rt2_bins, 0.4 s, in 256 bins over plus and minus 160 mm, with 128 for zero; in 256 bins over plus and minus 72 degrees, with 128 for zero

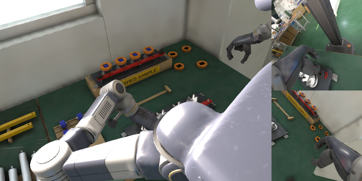R 422 -402 153, -1 1 -100, 97 24 0, 40, tips 14 19 124, 23 74 126, 7 74 126, -10 40 66, -21 39 60. L 344 146 62, 0 0 -100, 72 69 0, 25, tips 9 -31 123, 24 -71 125, 6 -71 125, -10 -40 66, -22 -39 59. Base. Camera -83 385 760, 66 -33 -68, -51 -86 -8

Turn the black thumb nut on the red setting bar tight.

0 128 129 128 128 128 128 150 128 128 128 128 128 128 128 128 128 128 128 128 128 128 128 141 139 127 128 128 128 164 131 132 128 128 128 128 128 128 128 128 128 128 128 128 128 128 128 128
